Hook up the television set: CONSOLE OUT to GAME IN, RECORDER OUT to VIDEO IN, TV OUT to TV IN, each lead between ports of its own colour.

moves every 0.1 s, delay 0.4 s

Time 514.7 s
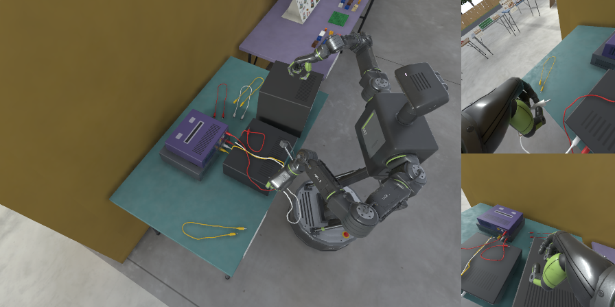C559 R580748497479590463414500550011t517529606i517566608m506544574r490540566l479539559e666737546 L549781375494598520576492564000t518465606i519444608m507455563r490457556l478459551e603717312

L525482519502500497500
L515491511
hold
L501499499
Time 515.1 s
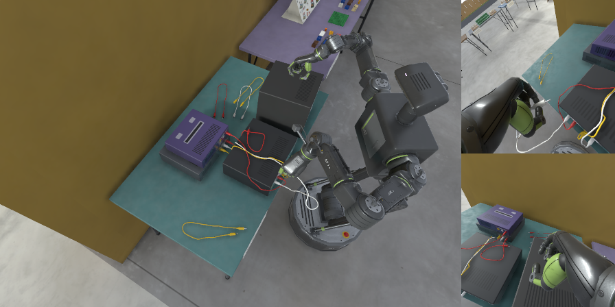C559 R580747497479590463414500550011t517529606i517566608m506544574r490540566l479539559e666737546 L562767385500597522576486563000t518465606i519444608m507455563r490457556l478459551e603710317

hold
hold
hold
hold
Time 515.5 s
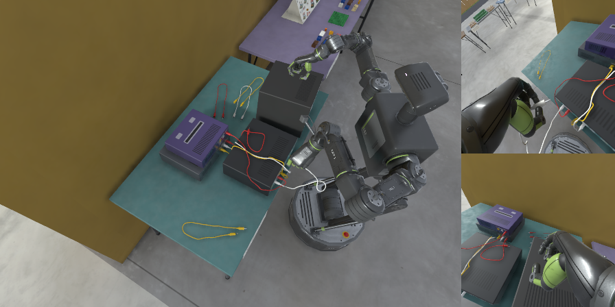C559 R580747497479590463414500550011t517529606i517566608m506544574r490540566l479539559e666737546 L567764390502597524576483563000t518465606i519444608m507455563r490457556l478459551e602708319

hold
B506495495
B517487485
B529478475
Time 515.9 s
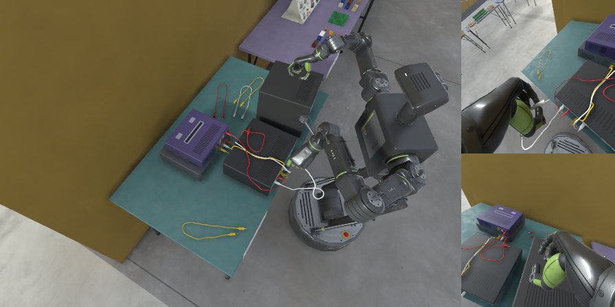C559 R580747497479590463414500550011t517529606i517566608m506544574r490540566l479539559e666737546 L567764390502597524576483563000t518465606i519444608m507455563r490457556l478459551e602708319

B537471467
B542466463
B541467464
B536471468
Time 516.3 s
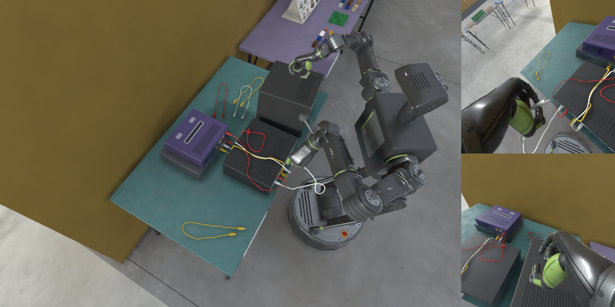C559 R580746502477590464415499553011t517529606i517566608m506544574r490540566l479539559e665737551 L564763395502597524578483561000t518465606i519444608m507455563r490457556l478459551e592708327

B527478475
B516488486
hold
hold
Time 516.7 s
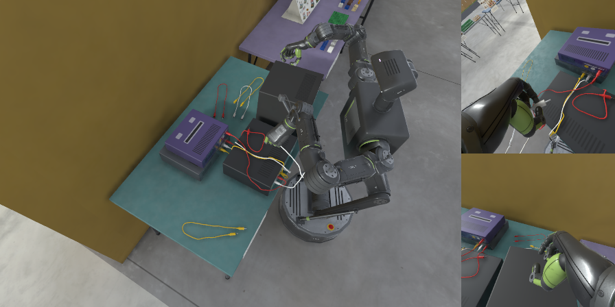C559 R570748529474590466421501562011t517529606i517566608m506544574r490540566l479539559e663737566 L542765424506597523583483552000t518465606i519444608m507455563r490457556l478459551e566708351

hold
hold
hold
hold
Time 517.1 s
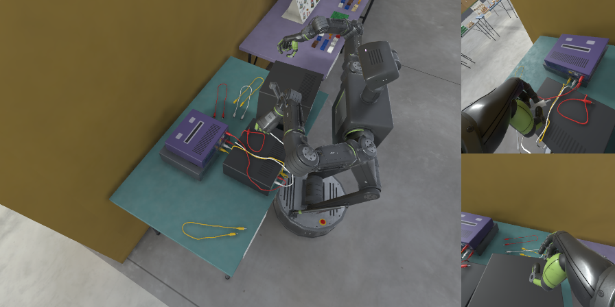C559 R570747536472590467424500564011t517529606i517566608m506544574r490540566l479539559e663737570 L538764433506597523585483549000t518465606i519444608m507455563r490457556l478459551e561708356

hold
hold
hold
hold
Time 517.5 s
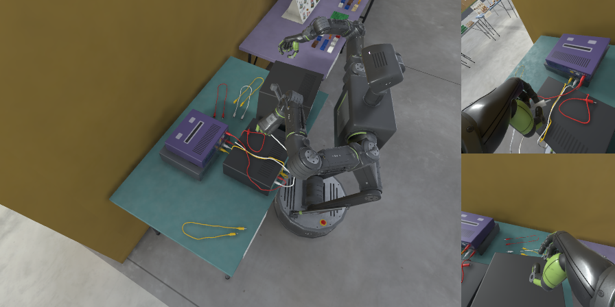C559 R569747536472590467424500564011t517529606i517566608m506544574r490540566l479539559e663737569 L538764432506597523585483549000t518465606i519444608m507455563r490457556l478459551e561708357

Lt502483491i504518488
hold
hold
hold
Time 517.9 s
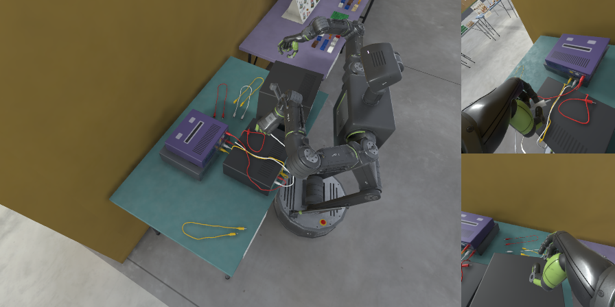C559 R570747536472590467423500564011t517529606i517566608m506544574r490540566l479539559e663737569 L538764432506597523585483549000t518465606i519444608m507455563r490457556l478459551e561708357

L498506501502496499500
L495513505505492497500
L491520508508489496500
L488525509509487496500
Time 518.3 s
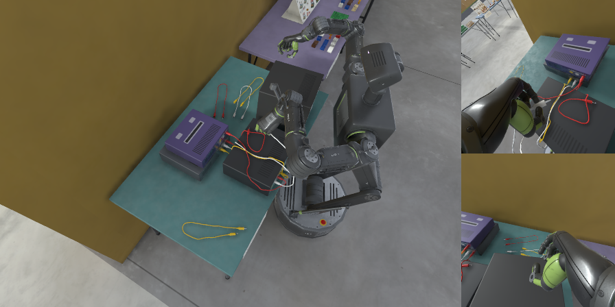C559 R569748536472590467423500564011t517529606i517566608m506544574r490540566l479539559e663737569 L538764433506597523585483549000t518465606i519444608m507455563r490457556l478459551e561708357

L487527510509486496500
L486528510510486496500
L485531510510486496500
L482533510510486497500e493520507
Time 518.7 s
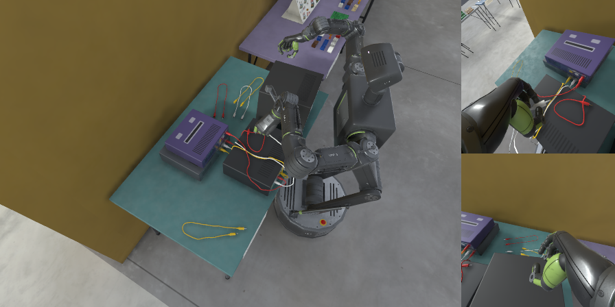C559 R570747536472590467424500564011t517529606i517566608m506544574r490540566l479539559e663737569 L535771436507594532577475558000t518465606i519444608m507455563r490457556l478459551e557714359

L478536510509487497500e493523509
L475538509508488497500e493527510
L473540508507491497500e494527511
L472539507505494497500
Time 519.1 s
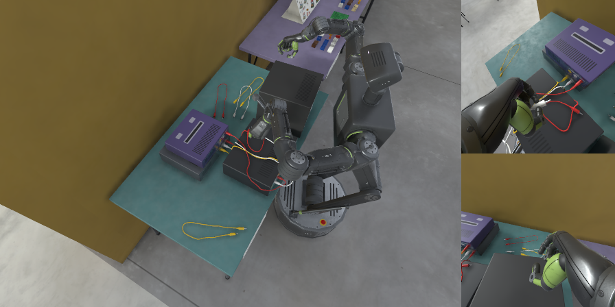C559 R569747536473590467423500564011t517529606i517566608m506544574r490540566l479539559e663737569 L528784442504589546562461568000t518465606i519444608m507455563r490457556l478459551e554724362

L474537507504496498500
L477534507503497499500
L482528506
L488520505501499500500
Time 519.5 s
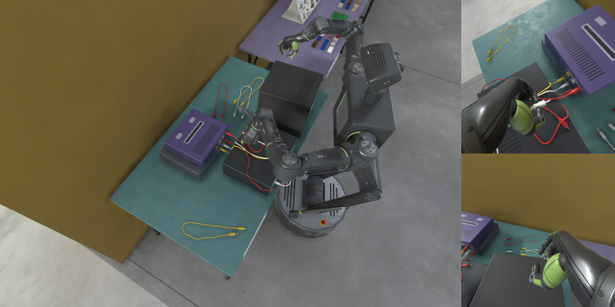C559 R569747536472590467424500564011t517529606i517566608m506544574r490540566l479539559e663737569 L518799446501583555549451572000t518465606i519444608m507455563r490457556l478459551e552732366

L494510503
hold
Lt502481489
hold
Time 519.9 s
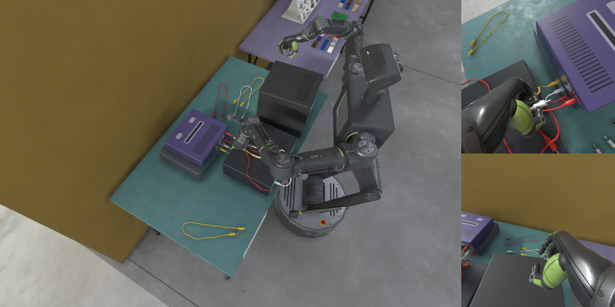C559 R569747536473590467424500564011t517529606i517566608m506544574r490540566l479539559e663737569 L508815450501581559544447572000t518465606i519444608m507455563r490457556l478459551e550743372

hold
L496499501
L492500504
L488502507500500499500
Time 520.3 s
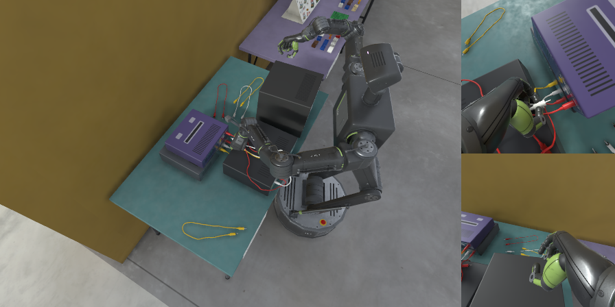C559 R570747536472590467423500564011t517529606i517566608m506544574r490540566l479539559e663737569 L506818451500581559544447572000t518465606i519444608m507455563r490457556l478459551e550745374

L486503508
L487506507499500500500
L490509505499499500500
L495510502e501504511
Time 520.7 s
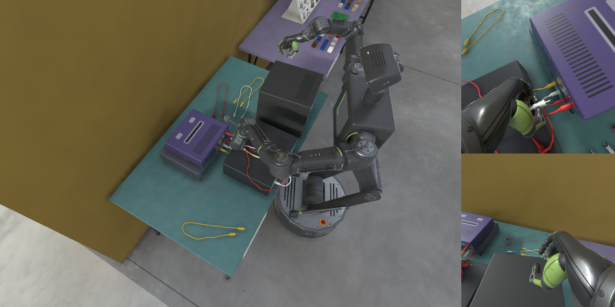C559 R570747536472590467424500564011t517529606i517566608m506544574r490540566l479539559e663737569 L504818452500581559544447572000t518465606i519444608m507455563r490457556l478459551e550746376

L498508500
hold
hold
hold
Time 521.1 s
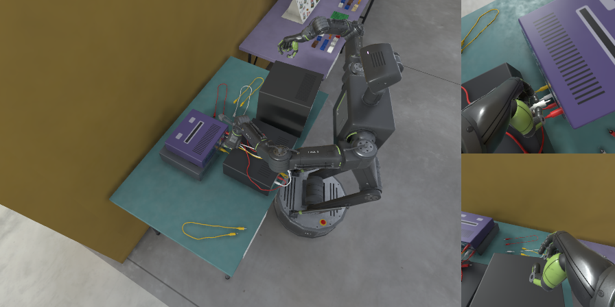C559 R569748536473590467424500564011t517529606i517566608m506544574r490540566l479539559e663737569 L498821455501581558543447573000t518465606i519444608m507455563r490457556l478459551e550749383

L499503501
L497504502501500499500
L497503502
L497502501
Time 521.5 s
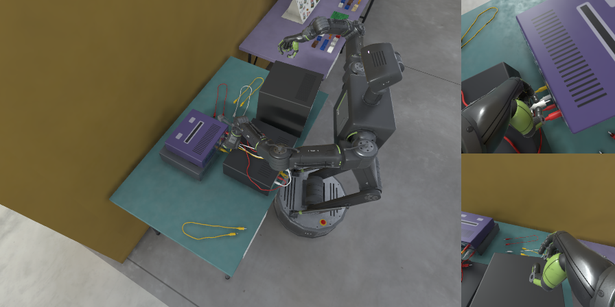C559 R570747536472590467423500564011t517529606i517566608m506544574r490540566l479539559e663737569 L498823455501582558543448574000t518465606i519444608m507455563r490458555l478459551e550749385

L497501501
L496500502500499500500
L495499502500498500500
L495499503
